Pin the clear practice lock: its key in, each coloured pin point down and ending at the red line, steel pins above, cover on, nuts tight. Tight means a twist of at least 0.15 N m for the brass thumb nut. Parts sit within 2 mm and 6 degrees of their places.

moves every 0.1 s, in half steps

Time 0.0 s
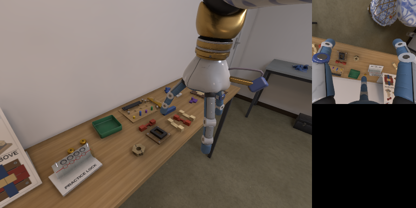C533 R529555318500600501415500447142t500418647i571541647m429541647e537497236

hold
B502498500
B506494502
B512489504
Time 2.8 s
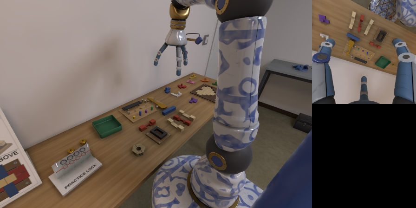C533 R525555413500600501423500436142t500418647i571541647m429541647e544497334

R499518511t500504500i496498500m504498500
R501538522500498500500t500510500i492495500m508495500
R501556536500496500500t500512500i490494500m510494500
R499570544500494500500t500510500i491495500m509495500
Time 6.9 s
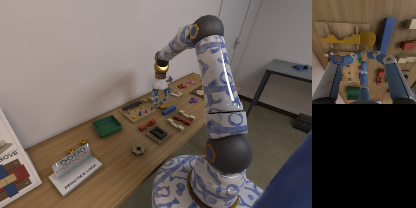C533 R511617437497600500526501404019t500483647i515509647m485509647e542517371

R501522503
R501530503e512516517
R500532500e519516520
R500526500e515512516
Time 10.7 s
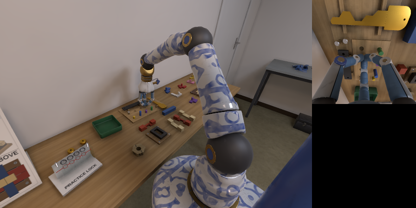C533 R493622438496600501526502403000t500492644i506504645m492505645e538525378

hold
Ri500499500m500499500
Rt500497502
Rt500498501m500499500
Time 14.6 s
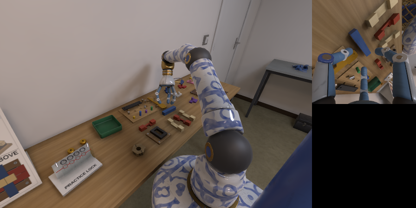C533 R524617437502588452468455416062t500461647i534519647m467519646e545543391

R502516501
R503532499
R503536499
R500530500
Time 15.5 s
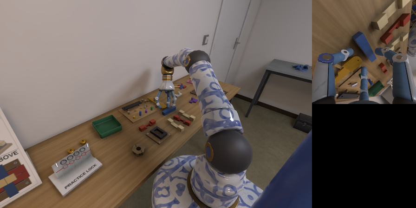C533 R524625437502588453468456416061t500462646i534519647m467519646e546546393

R495508502499500502500t500510500i490494500m509494500
R494508504t500511500i489494500m510494500
R495504502498504499500t500504501
R493502501499508497500t500502499i496498498m504498498
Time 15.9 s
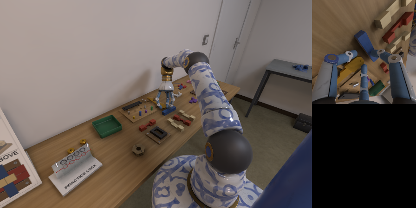C533 R524626438501588452468455417041t500472646i524514647m475515647e545548393

R491502500500510496500t500505497i493496496m508495496
R492500498503514493500t500508497i489494495m511493495
R493496497509516491500i491495496
R495496497507510494500t500507498i492495497m507495497
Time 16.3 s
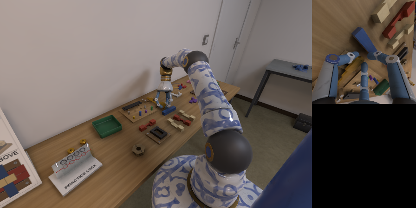C533 R522626438501589454457459420020t500479644i514508642m485509643e544546392

R498498499503504497500t500504499i497498499m504497499
Rt500504499i497498499m503498499
R500500500500500500500t500501500i501500501m500499501
R500498500504502500500t500498502i504502503m496502503
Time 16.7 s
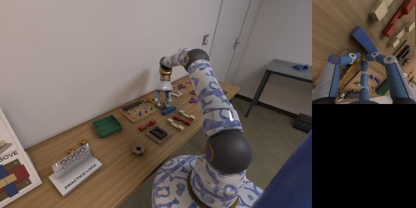C533 R521626438501590456455461420012t500483643i510506641m489507641e544545392

R496496498523520498500t500498502m496501503
R494492495544538496500t500500501i502501502m498501502
R491488491559546497500t500502500i499500500m501499500
R488488492566544495500t500503499i497499499m503498499
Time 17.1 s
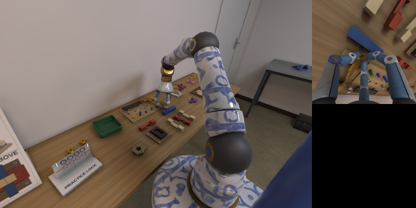C533 R520625438495599484436485425017t500482645i514508644m486508644e545525380

R486490491563538492500t500504499i496498498m504497498
R485492493554530488500t500504498i495497498m504497497
R490496498532516493500t500506498i494496498m506496497
Ri495497498m505496498
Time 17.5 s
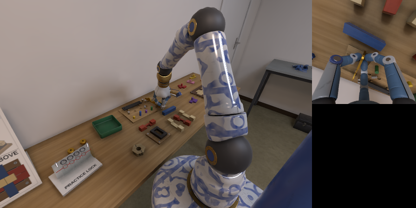C533 R517623437501597522421514441007t500486643i508505642m491506642e539512364

R502500501503500499500t500502500i500500501m501499501
R500500500501500498500i502501502m498499502
Rt500502500i500500501m500498501
Rm500498500
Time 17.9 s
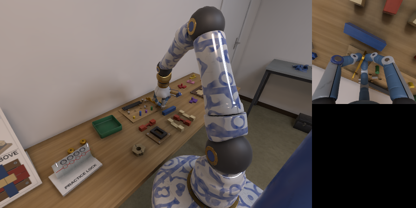C533 R517623438502597523420516441006t500486644i508505643m492506643e538512363

Rt500499500i502501500m498500500
Rt500494501i508505502m492503502
Rt500491502i512507504m488505503
Rt500492502m490505503
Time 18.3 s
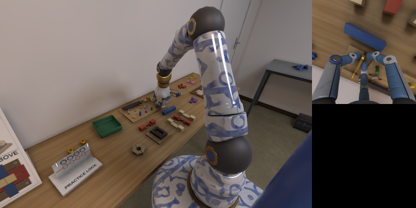C533 R517623438502597523421516441019t500481645i514509645m485508645e538512363

hold
R498500499499500502500
R494498504497492512500
R490496508494484522500
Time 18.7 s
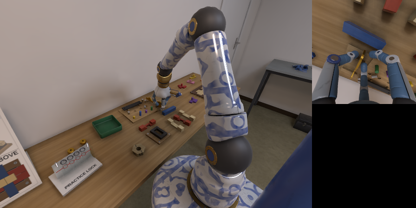C533 R516623438498598522421512439030t500476647i520512647m480512646e540512364

R492496512495484524500
R494496513501486522500
R497498507502492514500
R499498502
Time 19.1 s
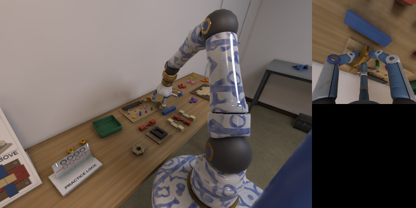C533 R515622440482596520427501432031t500476647i520512647m480512646e549513367

hold
hold
Rt500503500i498498500m502499500
Rt500505500i496497500m504498500
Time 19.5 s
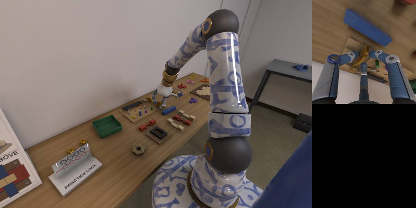C533 R514622440481596520427500432028t500478647i519511647m481511646e550513367

Rt500505500i495497500
Rt500505500i495498500m504498500
Rt500505500i495497500m504497500
Rt500505500i495497500m504497500
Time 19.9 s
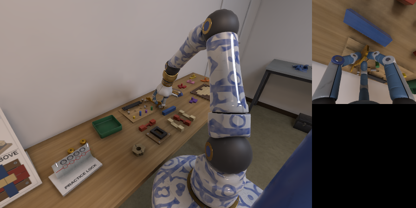C533 R514622440481596520427500432016t500485647i513508647m485508647e550513367

Rt500505500i495497500m504497500
Rt500505500i495497500m504498500
Rt500501500i495497500m505498500
Ri499499500m505497500
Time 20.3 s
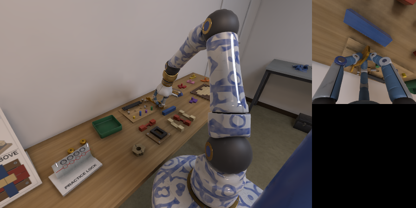C533 R514622440481596520427500432007t500487647i508506648m490506647e550513367

Ri500499499m505497500
Rt500500499i501500499m505496499
Rt500507497i492495496m507495496
Rt500519490i478487485m520488485
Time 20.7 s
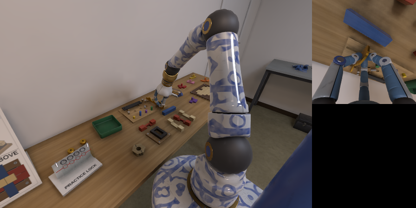C533 R514622440481596520427500432003t500487647i507504646m494504647e550513367

Rt500528482i468481472m529482472
Rt500530479i467480467m532481467
hold
Ri468480468
R500498500t500528480
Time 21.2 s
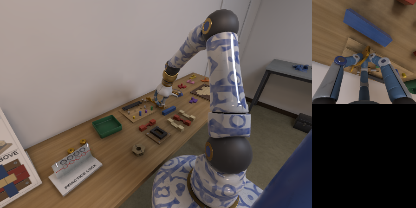C533 R514622440481596520427500432000t500489646i505504645m495504646e550513367

R500494500
R500490500
R500482500
R500474500
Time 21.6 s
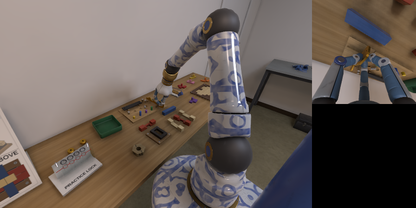C533 R514620440482596520427500432000t500489646i505504645m495504646e550512366

R500464500
R500454500
R500452500
R500460500
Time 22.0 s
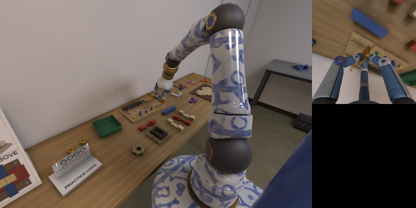C533 R514611440482596520427500432000t500489646i505504645m495504646e550509362

R500472500
R502484501
R502492501
hold
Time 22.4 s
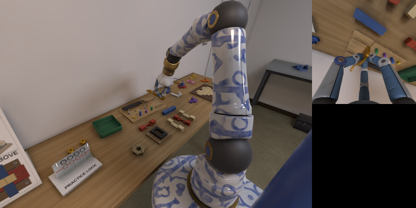C533 R515607440482596520427500432000t500489646i505504645m495504646e550508361

hold
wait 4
R493498490502520501500
R486500478502542501500
R478500468500562500500
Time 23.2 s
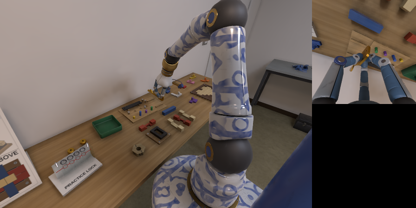C533 R513607438484596523417500444000t500489646i505504645m495504646e548506358

R474500461500578500500
R470498460501586498500
R471498458501588498500
R470500460500590500500
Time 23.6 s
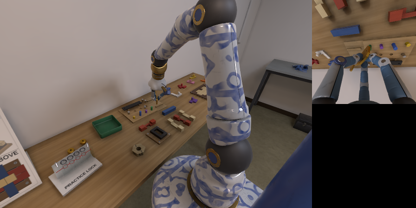C533 R507608429501596528400500503000t500489646i505504645m495504646e536504349

R470500460500590500500
R470500460501590498500
R470500460501590498500e444514487
R471500462503590499500e447518491
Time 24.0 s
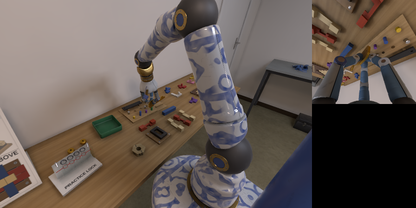C533 R501608420518596521424499565000t500489646i505504645m495504646e525506346

R471500462503588499500e453520496
R471500462500588500500e458522500
R471500462500588500500
R474500461501588498500
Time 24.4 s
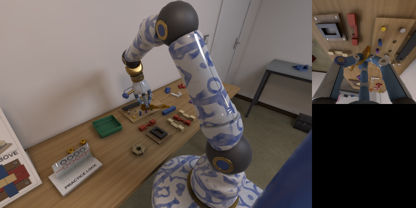C533 R495608411527596506482499598000t500489646i505504645m495504646e515511345

R474500461501588498500
R474502461502588501500
R474502461502588501500
R474500461501590498500
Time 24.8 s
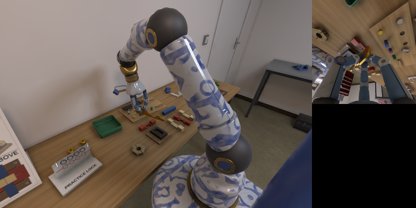C533 R489608402525596488547498588000t500489646i505504645m495504646e510514345

R474500461499588497500
R476500462500588500500
R476500460500588500500
R476500460500588500500
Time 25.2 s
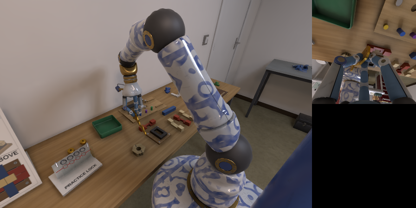C533 R483609392512596475592498539000t500489646i505504645m495504646e509514343

R476500460501588498500
R475498460501588498500
R475500460500588500500
R478510461500584500500
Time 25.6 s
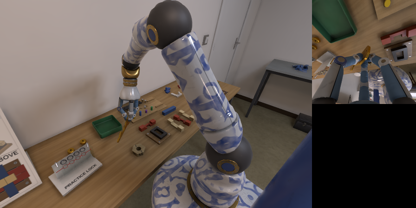C533 R477609383494596473596498472000t500489646i505504645m495504646e512510337

R481520465500574500500
R489530477500546500500
R495536491498518499500
R498524499
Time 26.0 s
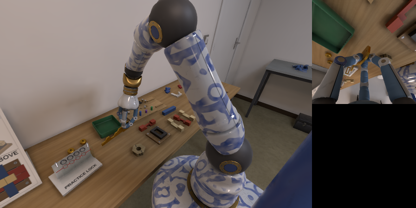C533 R474616378485596476579497439000t500489646i505504645m495504646e511509333

hold
hold
hold
hold
hold
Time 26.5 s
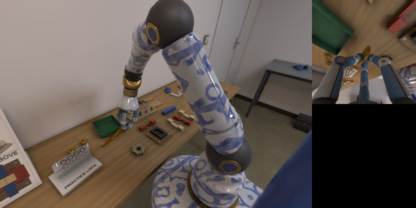C533 R474617378485596476579497439000t500489646i505504645m495504646e511509334

hold
R491506487496500498500
R479514475495500497500
R476516471495500497500
